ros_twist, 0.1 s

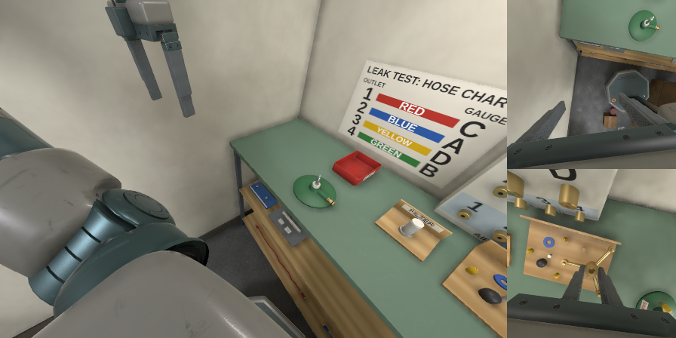R 498 -474 101, -1 0 -100, -25 -97 0, 31. L 289 447 327, 0 0 -100, 0 -100 0, 128. Base. Camera 115 52 489, 55 46 -70, 64 -77 0

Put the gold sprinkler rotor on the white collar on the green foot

right_twist: {linear: {x: 0.016, y: 0.205, z: 0.071}, angular: {x: -0.03, y: -0.03, z: 0.18}}
right_gripper: {position: 0.021}
left_twist: {linear: {x: 0.000, y: 0.000, z: 0.000}, angular: {x: 0.00, y: 0.00, z: 0.00}}
left_gripper: {position: 0.128}
cmd_vel: {linear: {x: 0.000, y: 0.000}, angular: {z: 0.00}}
